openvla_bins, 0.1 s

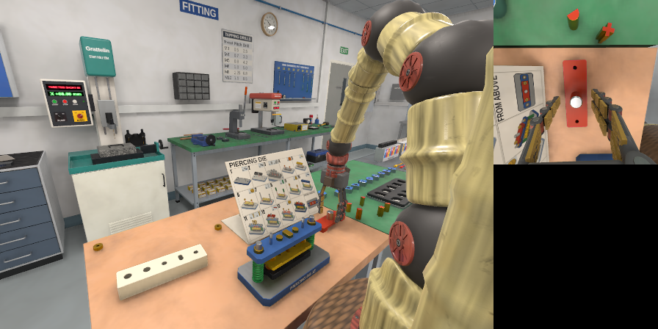R 336 195 897, -1 96 29, 64 23 -73, 68. Base. Camera 496, 1 -96 -29

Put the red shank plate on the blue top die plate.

128 132 129 128 128 128 132 128 128 128
